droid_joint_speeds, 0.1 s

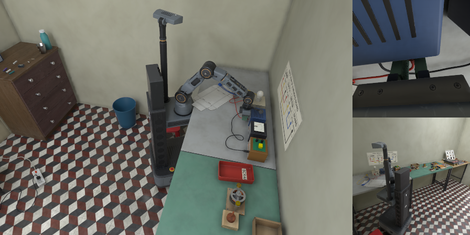R joints 37 27 94 1 56 -11, 453 -294 49, 5 -2 -100, -45 -89 0, 13. Torso joints 442. Base. Camera -318 -1351 1195, 17 71 -69, 97 -22 1

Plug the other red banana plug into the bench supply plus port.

[0.00, 0.12, -0.17, 0.00, 0.06, 0.00, 1.00, 0.000, 0.000, 0.000, 0.00]
